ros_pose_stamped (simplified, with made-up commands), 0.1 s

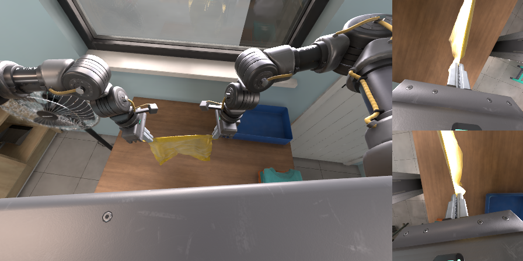R 385 -93 316, -6 24 -97, 100 -1 -7, 2. L 384 159 316, -7 -25 -97, -100 1 7, 2. Base. Camera 115 -3 855, 48 -3 -88, -6 -100 0
right_pose: {position: {x: 0.3854, y: -0.0935, z: 0.3162}, orientation: {x: -0.708, y: -0.695, z: -0.063, w: 0.108}}
right_gripper: {position: 0.0020}
left_pose: {position: {x: 0.3844, y: 0.1587, z: 0.3160}, orientation: {x: 0.701, y: -0.701, z: 0.064, w: 0.112}}
left_gripper: {position: 0.0019}
base: {forward: 0.0000, left: 0.0000, turn_left: 0.000}

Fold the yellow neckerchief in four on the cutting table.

right_pose: {position: {x: 0.3690, y: -0.0961, z: 0.3073}, orientation: {x: -0.708, y: -0.693, z: -0.042, w: 0.131}}
right_gripper: {position: 0.0000}
left_pose: {position: {x: 0.3691, y: 0.1561, z: 0.3078}, orientation: {x: 0.706, y: -0.695, z: 0.043, w: 0.131}}
left_gripper: {position: 0.0000}
